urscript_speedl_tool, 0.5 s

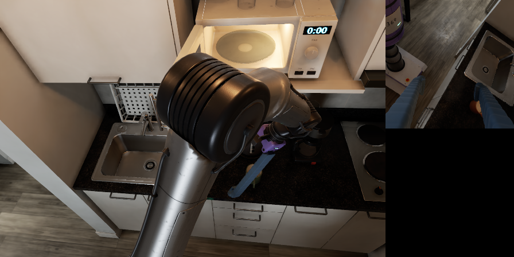R 42 906 516, -47 88 10, -27 -25 93, 140. Camera 1273, -8 77 64, 99 10 0

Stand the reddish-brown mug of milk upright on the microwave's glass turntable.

speedl(in_tool([-0.050, 0.028, 0.108, -0.42, 0.06, 0.59]), a=5)
rq_move(68)
